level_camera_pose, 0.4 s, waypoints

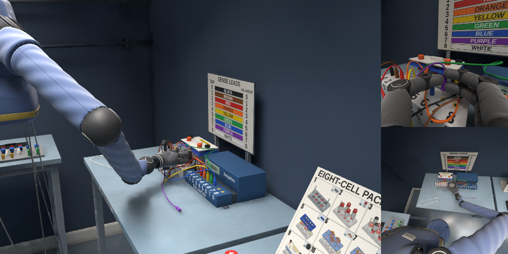R -35 583 1774, 63 5 78, 78 1 -63, 1, tips 0 -13 159, 15 8 160, -15 12 161. Base. Camera 690, -1 25 97, 100 2 0
R491646694563505578578501437001t500500500i500500500m500500500 B500500500

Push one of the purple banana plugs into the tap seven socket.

R491648693563505578578501437000t500511494i500492496m500490495
